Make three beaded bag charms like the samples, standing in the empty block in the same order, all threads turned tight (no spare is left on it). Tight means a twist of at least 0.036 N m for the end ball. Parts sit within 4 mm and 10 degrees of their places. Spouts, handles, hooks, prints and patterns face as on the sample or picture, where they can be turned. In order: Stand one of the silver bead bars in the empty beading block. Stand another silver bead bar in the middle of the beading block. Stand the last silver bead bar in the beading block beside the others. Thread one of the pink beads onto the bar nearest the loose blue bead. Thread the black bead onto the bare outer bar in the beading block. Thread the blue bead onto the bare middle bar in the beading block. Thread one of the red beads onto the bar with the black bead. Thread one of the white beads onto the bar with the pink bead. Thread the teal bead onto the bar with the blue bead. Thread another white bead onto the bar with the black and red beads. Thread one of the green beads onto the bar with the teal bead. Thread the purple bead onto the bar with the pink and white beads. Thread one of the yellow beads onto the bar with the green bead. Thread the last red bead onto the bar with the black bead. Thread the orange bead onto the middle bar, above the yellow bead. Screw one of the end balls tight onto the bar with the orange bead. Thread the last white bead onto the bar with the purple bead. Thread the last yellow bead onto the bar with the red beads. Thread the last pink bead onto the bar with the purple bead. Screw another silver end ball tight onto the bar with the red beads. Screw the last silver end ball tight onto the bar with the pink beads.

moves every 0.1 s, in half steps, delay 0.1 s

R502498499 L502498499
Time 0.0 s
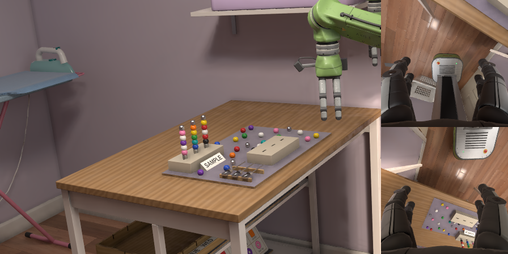C514 R646583759500600500480500402126t518426647i518574647m482574647r482426647e694548706 L586597669500600500520500598126t518574647i518426647m482426647r482574647e649549628

B504501500
B514503500
B528506500
B539508500
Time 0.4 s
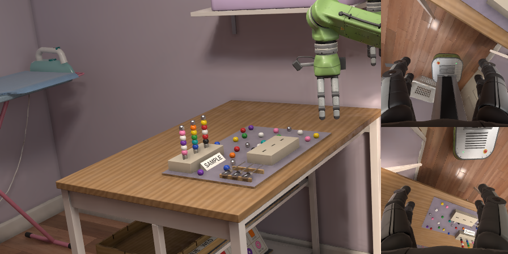C514 R644583759499600500480500402126t518426647i518574647m482574647r482426647e692548706 L583596669499600500520500598126t518574647i518426647m482426647r482574647e646549628

B546509501
B547510501
B544509501
B534507500
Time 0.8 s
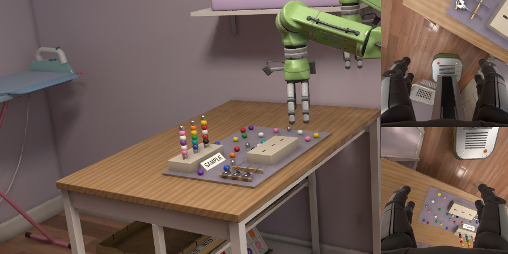C514 R624583759500600500480500402126t518426647i518574647m482574647r482426647e673548706 L564597669500600500520500598126t518574647i518426647m482426647r482574647e628549628

B521504500
hold
hold
R510498500
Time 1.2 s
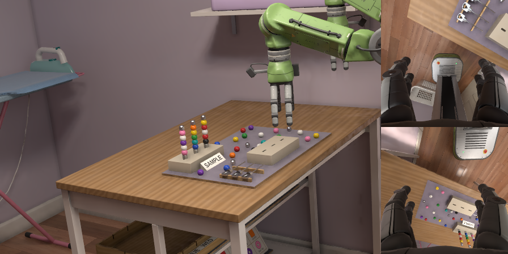C514 R614583759500600500480500402126t518426647i518574647m482574647r482426647e663548705 L554597669500600500520500598126t518574647i518426647m482426647r482574647e618549627

L500500500
hold
hold
hold
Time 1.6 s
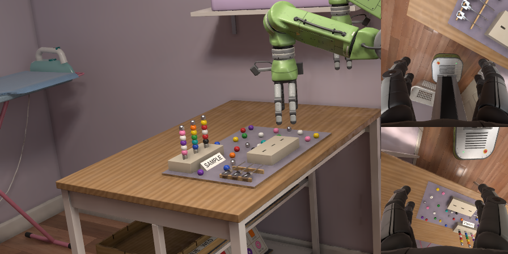C514 R616583759500600500480500402126t518426647i518574647m482574647r482426647e664548706 L556596669500600500520500598126t518574647i518426647m482426647r482574647e618549628

hold
hold
hold
R483500497500494500500t500501500i500499500m500499500r500501500 L502494479500494500500
